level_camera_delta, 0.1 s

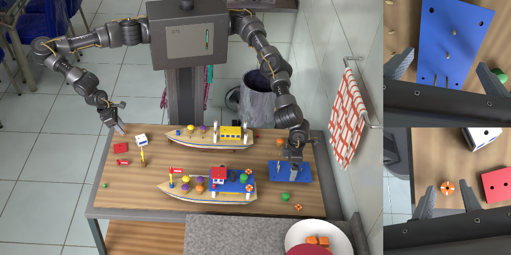R -332 1278 1307, 39 92 6, 15 0 -99, 42. L 389 1265 1062, 0 100 0, -6 0 -100, 110. Base. Camera 1328, -1 70 72, 100 1 0

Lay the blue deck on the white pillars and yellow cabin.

L501520500500500500500 B500500500
